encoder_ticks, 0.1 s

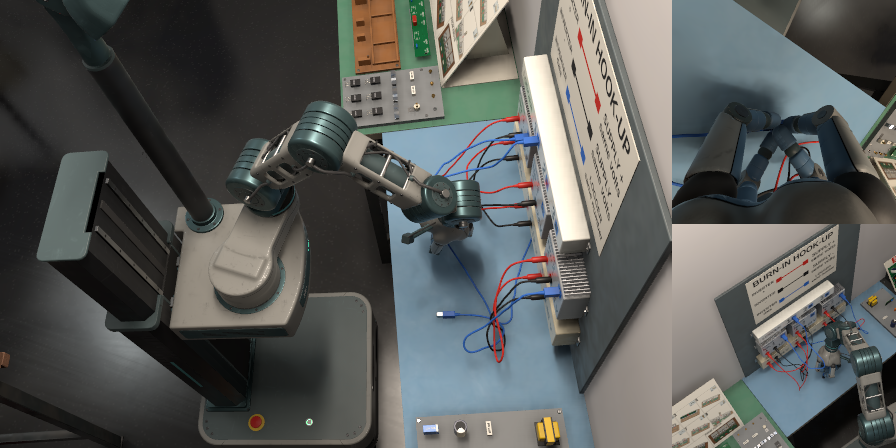R joints -71 92 34 97 -29 62 -72, 465 125 55, -17 31 -93, 29 92 25, 0, tips 0 -19 154, 11 0 152, 0 -7 140, -20 0 155. Torso joints 527. Base. Camera 469 -579 1377, -15 48 -87, 99 3 -16
1246,3091,2435,3157,1720,2749,1233,0,0,-19,154,11,0,152,0,-7,140,-20,0,155,527,0,0,2048

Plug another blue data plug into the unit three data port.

1240,3153,2401,3153,1730,2805,1164,0,0,-6,147,-7,0,138,0,-1,144,6,0,140,528,0,0,2048
